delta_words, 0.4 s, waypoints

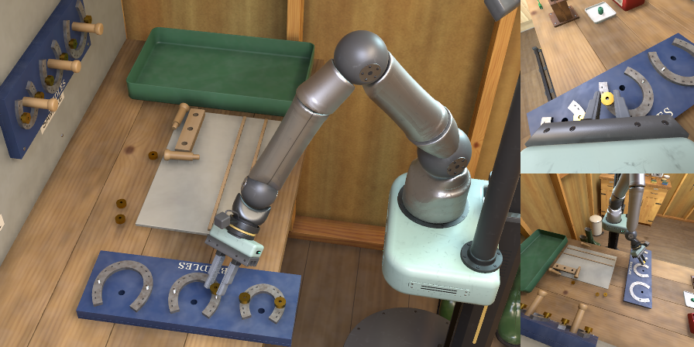R -98 1301 1023, -41 71 -57, -81 0 58, 22. Base. Camera 1373, 0 69 72, 100 0 0

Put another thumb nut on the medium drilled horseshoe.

R down 9 close 21
